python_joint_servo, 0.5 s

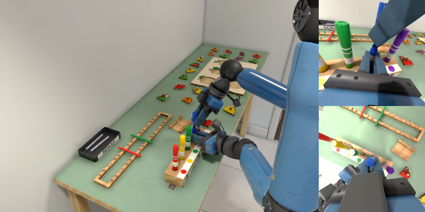R joints -31 6 105 13 -86 -26, 465 72 134, 24 40 -88, 86 -52 0, 17. L joints -41 -16 90 -82 -44 -84, 468 79 64, 95 8 -29, 8 -100 0, 17. Torso joints 707. Base. Camera -61 659 707, 66 -52 -54, -62 -78 -1
right.servo_j([-0.541, 0.108, 1.825, 0.220, -1.496, -0.456])
right.gripper.move(0.017)
left.servo_j([-0.722, -0.273, 1.564, -1.436, -0.770, -1.468])
left.gripper.move(0.017)
torso.move(0.707)
base.move(0.000, 0.000, 0.000)

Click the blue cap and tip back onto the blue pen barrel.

right.servo_j([-0.539, 0.097, 1.796, 0.222, -1.458, -0.467])
right.gripper.move(0.000)
left.gripper.move(0.000)
